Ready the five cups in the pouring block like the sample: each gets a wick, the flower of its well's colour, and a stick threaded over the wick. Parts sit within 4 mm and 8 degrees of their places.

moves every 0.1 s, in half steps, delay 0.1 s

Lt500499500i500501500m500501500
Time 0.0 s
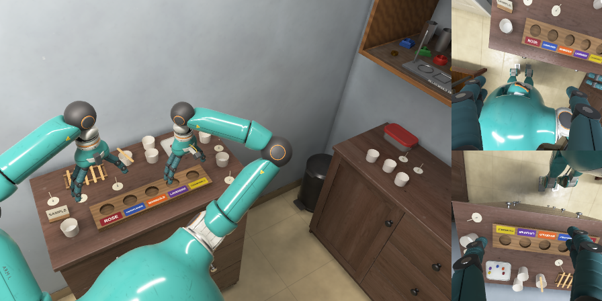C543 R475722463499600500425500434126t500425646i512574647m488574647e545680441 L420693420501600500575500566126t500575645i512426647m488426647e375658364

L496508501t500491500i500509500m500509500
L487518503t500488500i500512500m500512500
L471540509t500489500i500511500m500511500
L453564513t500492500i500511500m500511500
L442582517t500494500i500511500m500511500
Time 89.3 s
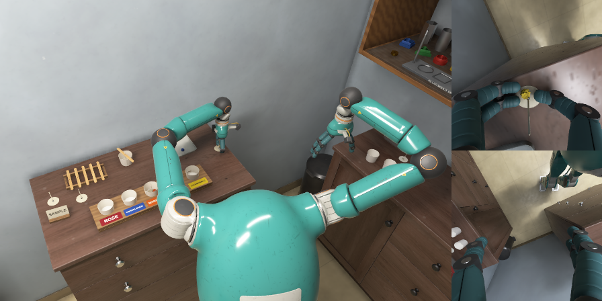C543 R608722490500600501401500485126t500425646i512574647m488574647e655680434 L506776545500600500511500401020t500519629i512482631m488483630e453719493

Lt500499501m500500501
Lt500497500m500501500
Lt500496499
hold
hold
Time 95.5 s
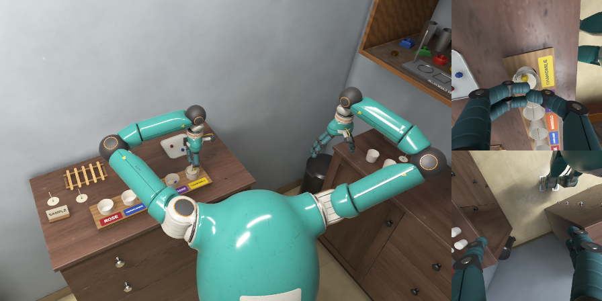C543 R608722490500600501401500485126t500425646i512574647m488574647e655680434 L479754498494600496527498404000t500507629i512496630m488494630e416705467

L500536500
L500532500
L500520500
L500512500
L500508500
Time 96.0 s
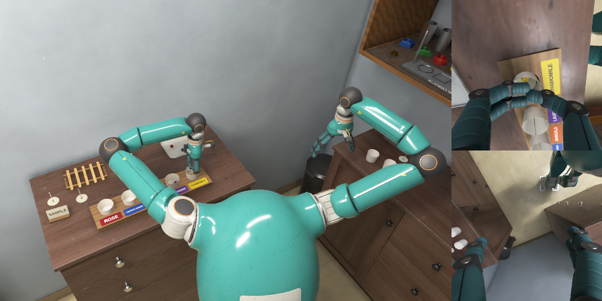C543 R608722490500600501401500485126t500425646i512574647m488574647e655680434 L479762498494600496527498404000t500507629i512496630m488494630e415709467

hold
Lt500501500i500499500m500499500
Lt500503500i500497500m500497500
Lt500504500i500496500m500496500
Lt500505500i500494500m500495500
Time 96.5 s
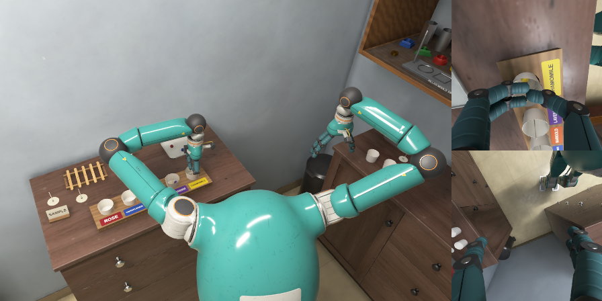C543 R608722490500600501401500485126t500425646i512574647m488574647e655680434 L479763498494600496527498404000t500510629i512494630m488492630e415709467

Lt500507500i500491500m500493500
Li500492500
hold
hold
hold
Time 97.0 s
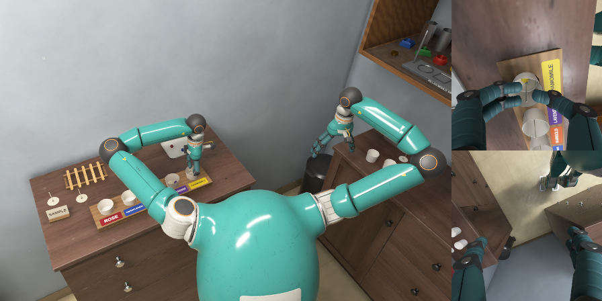C543 R608722490500600501401500485126t500425646i512574647m488574647e655680434 L479762498494600496527498404015t500517629i512485630m488485630e415709467

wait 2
L500486500
L500468500
L500440500502500495500
L499420498504500492500
L497430499504500492500
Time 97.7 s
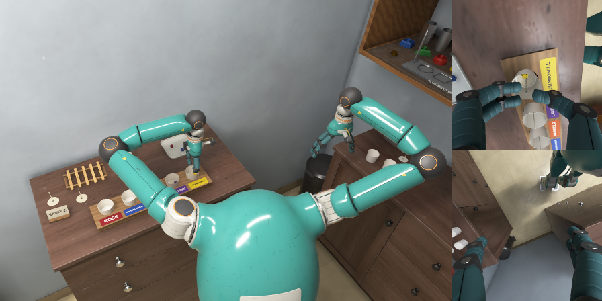C543 R608722490500600501401500485126t500425646i512574647m488574647e655680434 L479756498496600497527498404015t500517629i512485630m488485630e415706466

L500456500504500494500
L500482500e497486491
hold
hold
hold
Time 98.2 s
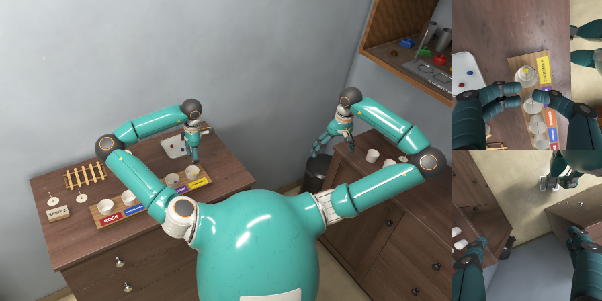C543 R608722490500600501401500485126t500425646i512574647m488574647e655680434 L479745498500600500527500404015t500517629i512485630m488485630e415702463

hold
B498504501
B495512503
B492520505
B489526506
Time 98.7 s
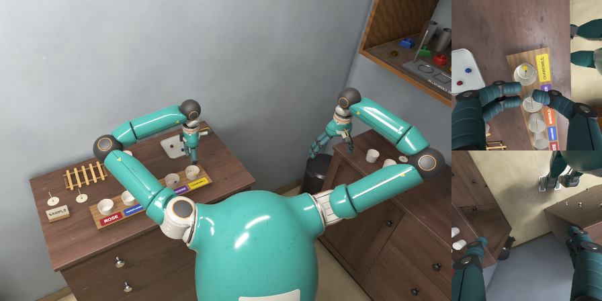C543 R604722488499600501401499484126t500425646i512574647m488574647e651680432 L475745495500600500528500404015t500517629i512485630m488485630e410702460

B487530507
B486531507
B487531507
B488528506
B490524506
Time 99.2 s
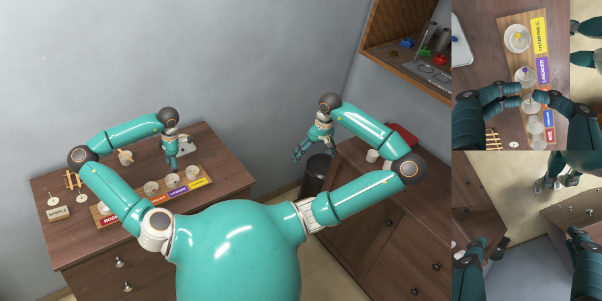C543 R588722481500600501402500482126t500425646i512574647m488574647e638680427 L459745485500600500530500405015t500517629i512485630m488485630e397702450

B493517504
B496509502
hold
hold
hold
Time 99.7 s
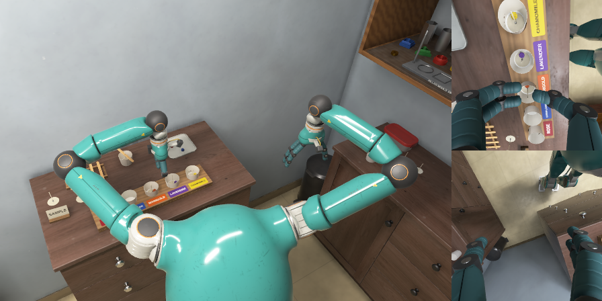C543 R581722478500600501402500481126t500425646i512574647m488574647e631680424 L452745481500600500531500405015t500517629i512485630m488485630e389702443

hold
hold
hold
hold
L503504511500490500500
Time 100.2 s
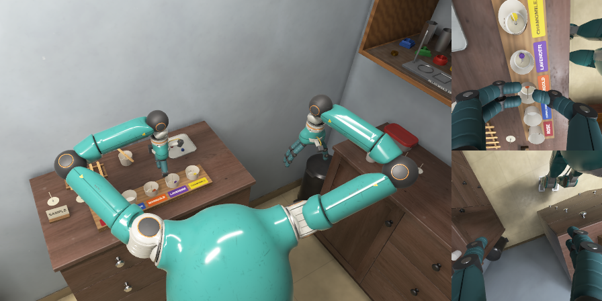C543 R581722478500600501402500481126t500425646i512574647m488574647e631680424 L452745481500600500531500405015t500517629i512485630m488485630e389702443

L506510527500476500500
L514522552500452500500
L520530573500432500500
L524536587500422500500
L524536593502418499500e546508549
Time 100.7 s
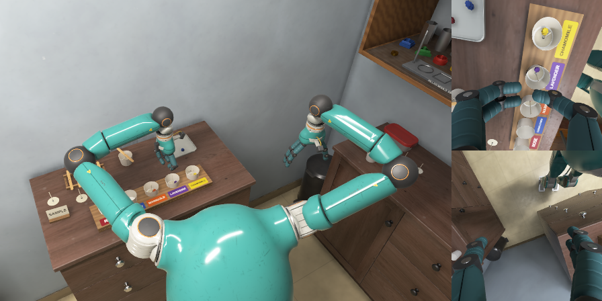C543 R581722478500600501402500481126t500425646i512574647m488574647e631680424 L456750493500600499566499425015t500517629i512485630m488485630e394704450

L524538595502414499500e552506549
L524536593502414501500
L524536593502414499500
L524536595502416499500
L523536591502418499500
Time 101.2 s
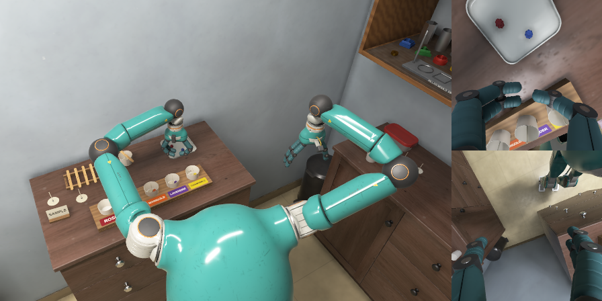C543 R581722478500600501402500481126t500425646i512574647m488574647e631680424 L463761521500600499600500501015t500517629i512485630m488485630e412708466

L523532583502424501500
L517524562502444501500
L512514538502466499500
L505506517502484499500
hold
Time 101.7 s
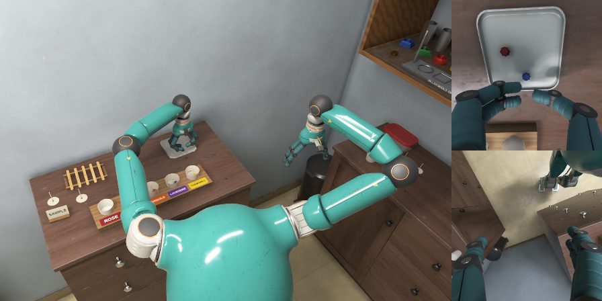C543 R581722478500600501402500481126t500425646i512574647m488574647e631680424 L466767535500600499590500544015t500517629i512485630m488485630e425712473

hold
hold
L493512512500516500500
L488524522500528500500
L493530517500522500500
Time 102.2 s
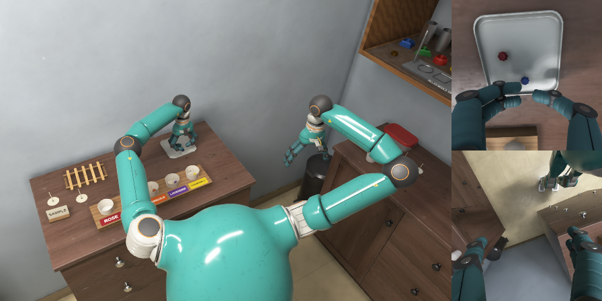C543 R581722478500600501402500481126t500425646i512574647m488574647e631680424 L465770537500600500594500535015t500517629i512485630m488485630e426713474

L498526507
L500518500
L500512500
L503506503
L510504505
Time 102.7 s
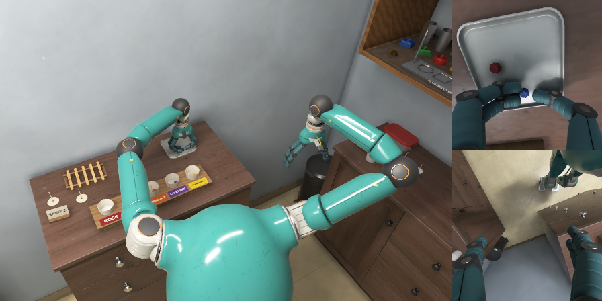C543 R581722478500600501402500481126t500425646i512574647m488574647e631680424 L465774539500600500595500532015t500517629i512485630m488485630e427716474

L512502507
L511502507
L507500504
L502500501
hold
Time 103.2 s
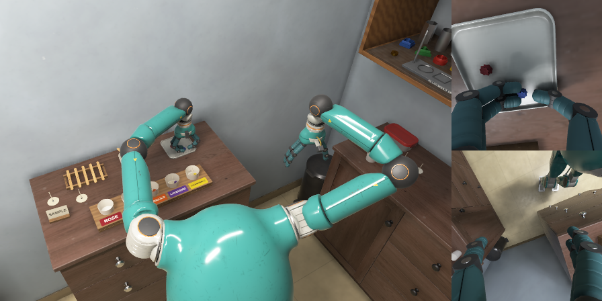C543 R581722478500600501402500481126t500425646i512574647m488574647e631680424 L467774540500600500595500532015t500517629i512485630m488485630e430716475

Lt500495500i500504500m500504500
Lm500505500
Lt500495500i500505500
Lt500496500i500505500m500505500
Lt500500501i500505500m500505500
Lt500501500i500500499m500500499
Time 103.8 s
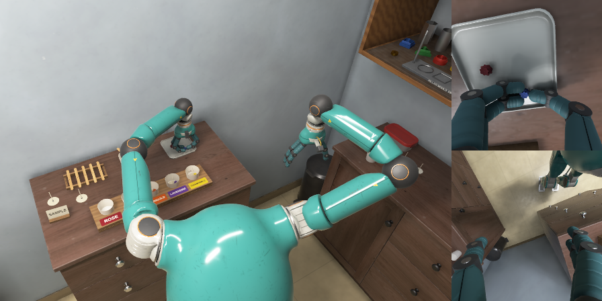C543 R581722478500600501402500481126t500425646i512574647m488574647e631680424 L467774540500600500595500532004t500511629i512490631m488490631e430716475

Lt500500499i500500499m500500499
hold
Lt500498499i500501500m500501500
hold
hold
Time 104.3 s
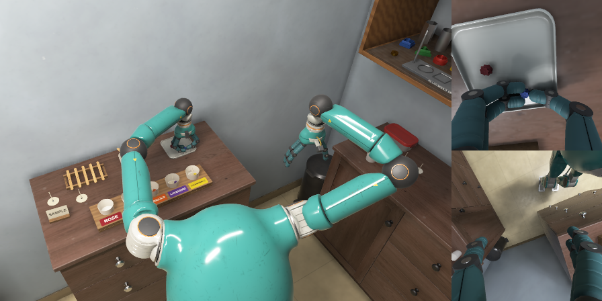C543 R581722478500600501402500481126t500425646i512574647m488574647e631680424 L467774540500600500595500532004t500512629i512490630m488491630e429716475

L500488500
L495476497
L473470481i500502499
L447470462500498500500
L423474446500496500500
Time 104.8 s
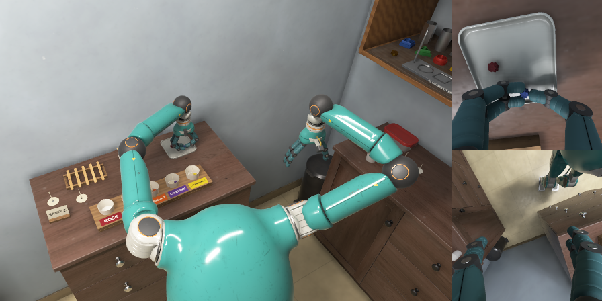C543 R582722478499600501402500481126t500425646i512574647m488574647e631680424 L464770537500600500595500532004t500512629i512490630m488491630e422713472

L413478439500496500500
L409482433498496501500
L411484433498496501500e413482434
L411488433498496499500e420484430
L409488433499496498500
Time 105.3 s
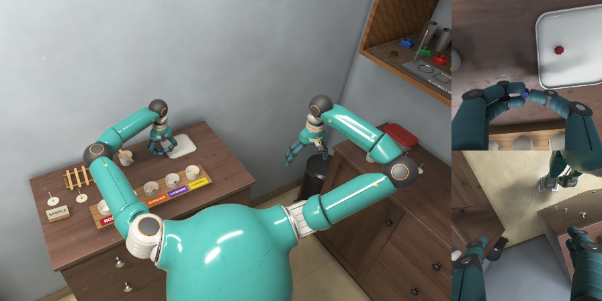C543 R581722478499600501402500481126t500425646i512574647m488574647e631680424 L440764520500600500594500535004t500512629i512490630m488491630e397709455

L407488434500496500500
L409490433498496501500
L410490435498496501500
L410490435
L409492433498496501500
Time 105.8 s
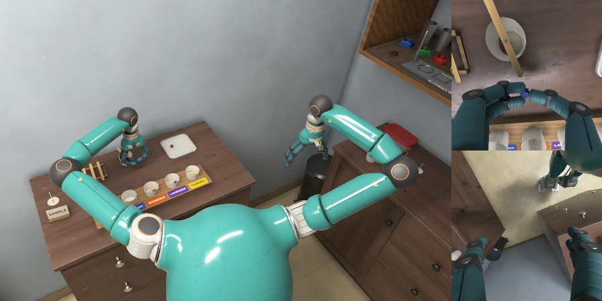C543 R581722478499600501402500481126t500425646i512574647m488574647e631680424 L416761503500600500592500539004t500512629i512490630m488491630e381707433

L409492433
L409494433500496500500
L409494433500496500500
L409496433500496500500
L410496435500496500500
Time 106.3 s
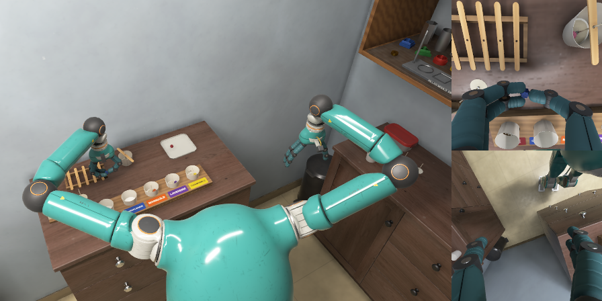C543 R581722478499600501402500481126t500425646i512574647m488574647e631680424 L393760486500600500591500542004t500512629i512490630m488491630e375706414

L418498441
L431502450498496501500
L452504466
L471506480
L487504491
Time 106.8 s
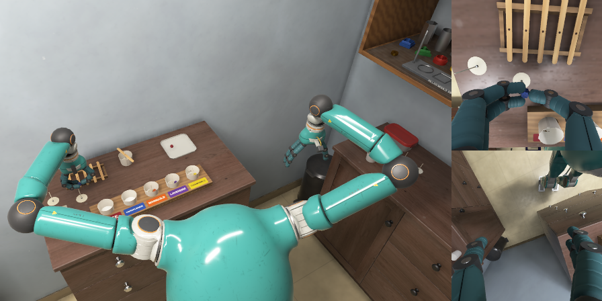C543 R581722478500600501402500481126t500425646i512574647m488574647e631680424 L373760472500600500590500544004t500512629i512490630m488491630e374704396

hold
L500500500
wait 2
L499504502
L497512503
L496532501
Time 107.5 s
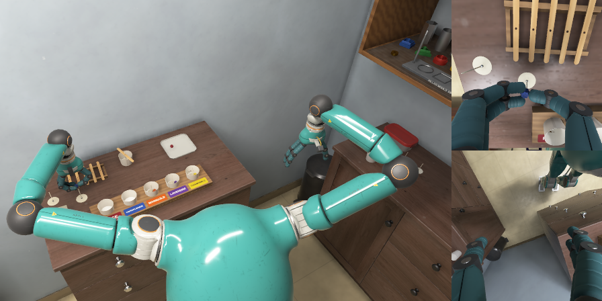C543 R581722478500600501402500481126t500425646i512574647m488574647e631680424 L372761471500600500590500545004t500512629i512490630m488491630e373705396

L498548501
L500554500
L501548502
L500536500
L500524500
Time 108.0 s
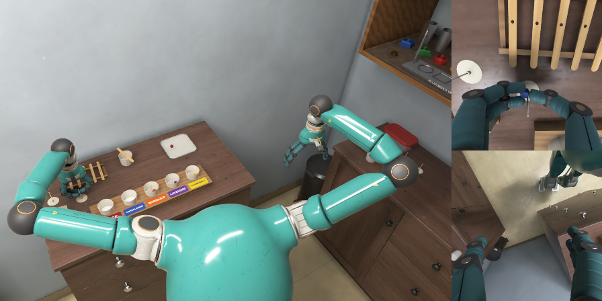C543 R581722478500600501402500481126t500425646i512574647m488574647e631680424 L371772471500600500590500545004t500512629i512490630m488491630e373706397

L500514500
L501508502i500501500
Lt500499500
Lt500501500i500499500m500499500
Lt500503500i500498500m500498500
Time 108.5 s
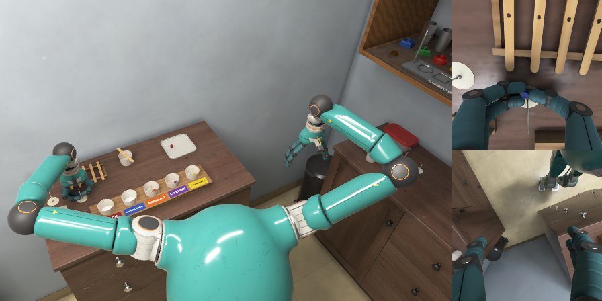C543 R581722478500600501402500481126t500425646i512574647m488574647e631680424 L371775471500600500590500545004t500512629i512490630m488490630e373706397

Lt500504500i500496500m500496500
Lt500505500i500495500m500495500
Li500495500m500493500
hold
hold
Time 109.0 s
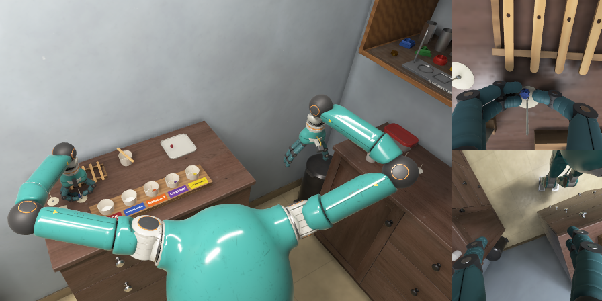C543 R581722478500600501402500481126t500425646i512574647m488574647e631680424 L371775471500600500590500545016t500517629i512484630m488484630e373706397

Lt500500501m500499501
Lt500500501m500500501
hold
hold
L500498500m500501500
L500492500
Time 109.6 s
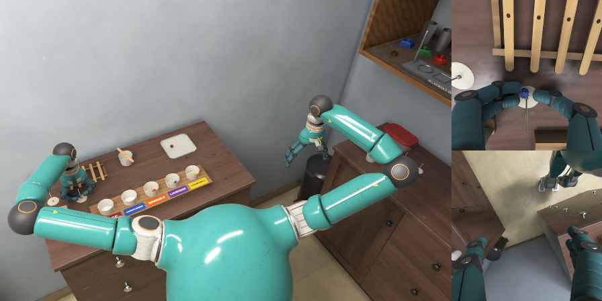C543 R581722478500600501402500481126t500425646i512574647m488574647e631680424 L371775471500600500590500545017t500517629i512483630m488483631e373706397

L500484500
L499476498500494500500
L499468496500466500500t500499500i500501500m500501500
L500464494500436500500
L500468494500420500500
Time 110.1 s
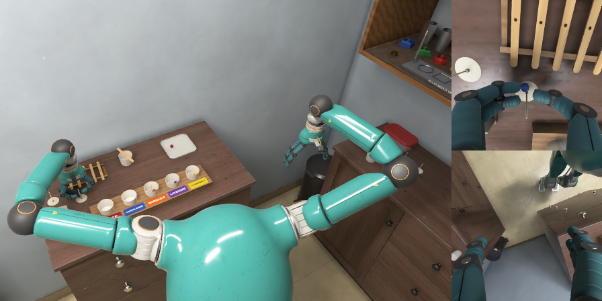C543 R581722478500600501402500481126t500425646i512574647m488574647e631680424 L371770471500600500585500553016t500517630i512483630m488484631e373706396

L502476493500424500500
L501488496500452500500
L502496499500482500500
L500500500
hold
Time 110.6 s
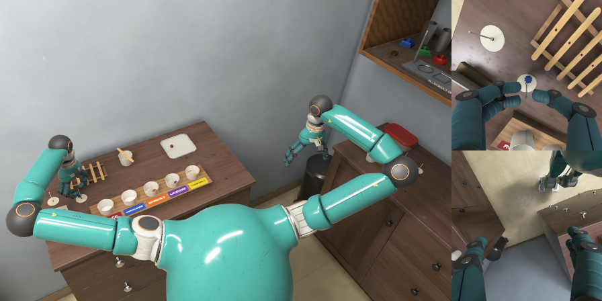C543 R581722478500600501402500481126t500425646i512574647m488574647e631680424 L372765470500600500548500588015t500516630i512484630m488484631e374705395

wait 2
L498500501t500496500i500504500m500504500
Li500505500m500505500
Lt500496500i500505500m500505500
Lt500496500i500505500m500505500
Li500505500m500505500
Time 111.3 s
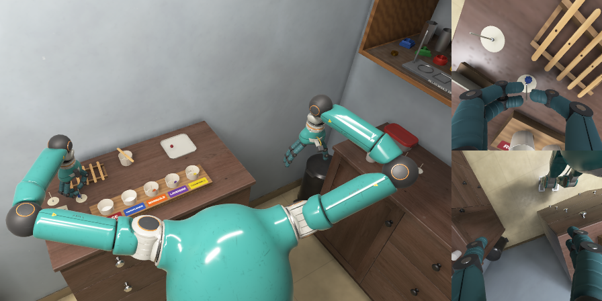C543 R581722478500600501402500481126t500425646i512574647m488574647e631680424 L371765470500600500548500588006t500512630i512489630m488489631e373705395

Lt500496500i500505500m500505500
Lt500496500i500505500m500505500
Lt500496500m500503500
Lt500499499i500501499m500501499
L500498500m500501498
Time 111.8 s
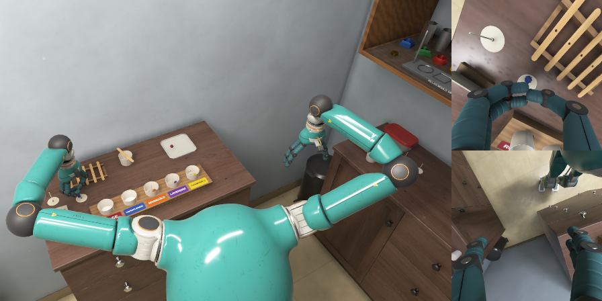C543 R581722478500600501402500481126t500425646i512574647m488574647e631680424 L371765470500600500548500588000t500507630i512496631m488494631e373705395

L500496500t500498498i500501499m500503498
L500490500t500498499m500503499
L500486500
L500488500i500501500m500502500
hold
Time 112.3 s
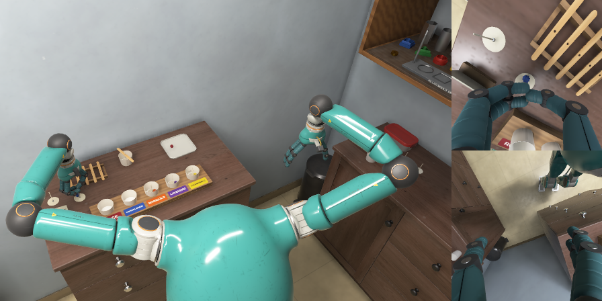C543 R581722478500600501402500481126t500425646i512574647m488574647e631680424 L371763470500600500548500588000t500507629i512496630m488495630e374705395

hold
hold
hold
L494498500500500485500
L489492499500500473500
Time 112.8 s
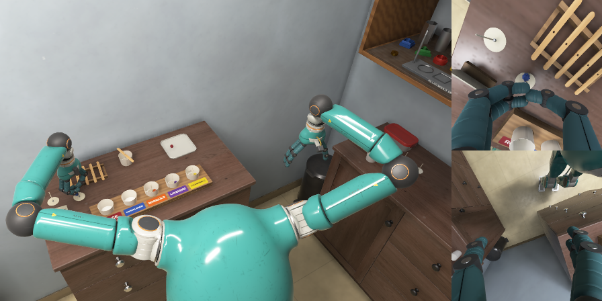C543 R581722478500600501402500481126t500425646i512574647m488574647e631680424 L371762470501600500548499588000t500507629i512496630m488495631e374705395

L494486500502506479500
L508482500502514491500
L530476497499532498500
L549474496498552501500
L567474494501574502500
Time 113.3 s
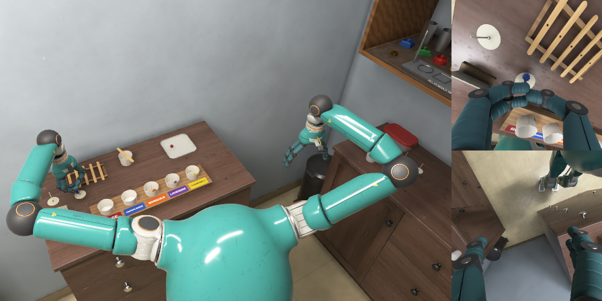C543 R581722478500600501402500481126t500425646i512574647m488574647e631680424 L373758469514599499558493581000t500507629i512496630m488495631e373705396

L579474493500588500500
L588476492500596500500
L589480492500598500500
L589484492498596501500
L588486492498596499500
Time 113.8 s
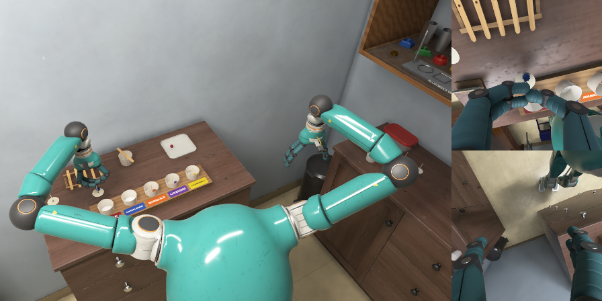C543 R581722478500600501402500481126t500425646i512574647m488574647e631680424 L396751467507599489600494506000t500507629i512496630m488495631e374705403

L588488492499596498500e504498543
L587490491499594498500e508494546
L575494492498582501500e508496546
L557500495498564501500
L537504497499542498500
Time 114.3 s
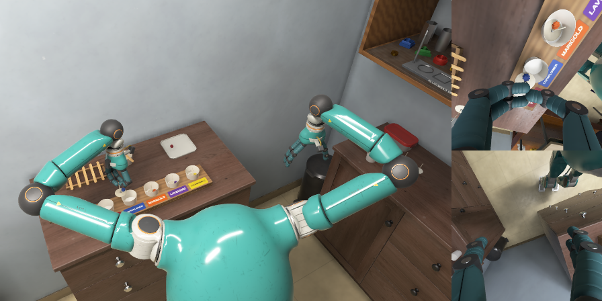C543 R581722478500600501402500481126t500425646i512574647m488574647e631680424 L417749465497599487576494435000t500507629i512496630m488495631e375704413

L522506497499524498500
L510504497499510498500
hold
L500500500
hold
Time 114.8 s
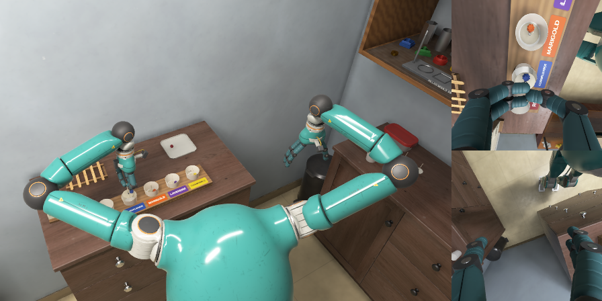C543 R581722478500600501402500481126t500425646i512574647m488574647e631680424 L422750464495599488560493420000t500507629i512496630m488495631e376704417

L500502500
L498508501502500499500t500499500m500503498
L499516502
L498526501502500499500
L500536500
L500538500
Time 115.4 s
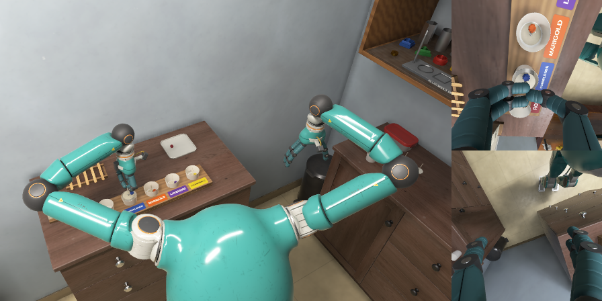C543 R581722478500600501402500481126t500425646i512574647m488574647e631680424 L422754465496599489560494420000t500507630i512496630m488496630e375706416

L500538500
L500530500
L500520500
L500512500
L500508500m500501499
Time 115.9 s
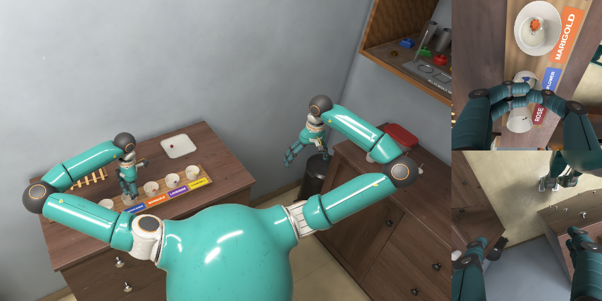C543 R581722478500600501402500481126t500425646i512574647m488574647e631680424 L422762465496599489560494420000t500507630i512496630m488496630e375708416

Lt500499500m500501500
Lt500501500i500499500m500499500
Lt500503500i500497500m500498500
Lt500504500i500496500m500496500
Lt500505500i500495500m500495500
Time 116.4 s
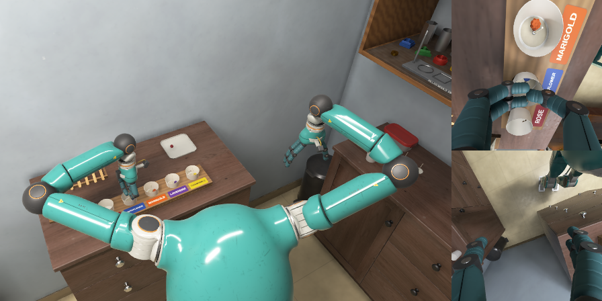C543 R581722478500600501402500481126t500425646i512574647m488574647e631680424 L422762465496599489560494420000t500509630i512495630m488495630e375708415

Lt500507500i500491500m500491500
hold
Li500494501
hold
hold
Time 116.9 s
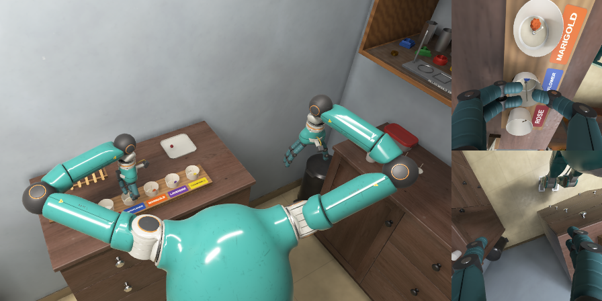C543 R581722478500600501402500481126t500425646i512574647m488574647e631680424 L422763465496599489560494420013t500516630i512486630m488486630e375708415

hold
hold
L500486500
L502474506
L513472536502496499500
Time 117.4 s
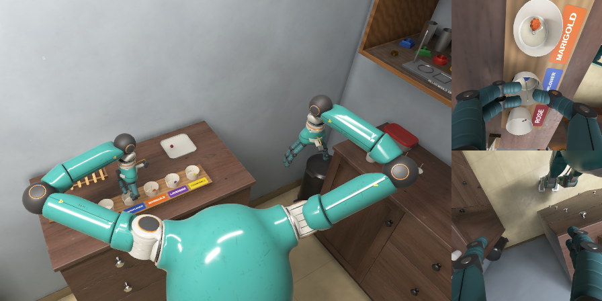C543 R581722478500600501402500481126t500425646i512574647m488574647e631680424 L422761465496599489560494420015t500517630i512485631m488485630e375707416

L525478568502492499500e521502569
L531490591504488499500
L534500600504486499500
L536508604506486498500
L537512604506488498500
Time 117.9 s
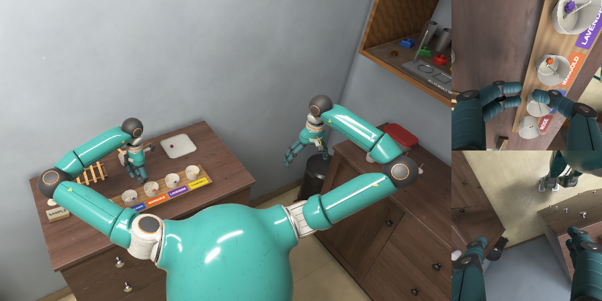C543 R581722478500600501402500481126t500425646i512574647m488574647e631680424 L429757485498600491567495426015t500517630i512484631m488485630e383710437

L537514604506488498500
L536516604506486500500e555506573
L535516602506486500500
L537516602506488500500
L537518602506488498500
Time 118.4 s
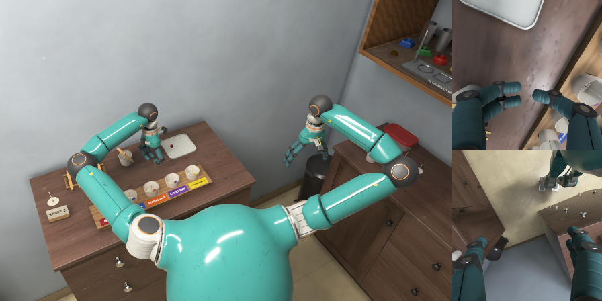C543 R581722478500600501402500481126t500425646i512574647m488574647e631680424 L439761513499600494576497435015t500517630i512484631m488485630e399713458

L535520602506488498500
L534520600506488500500
L532516591506488500500
L523512568506490500500
L513508542
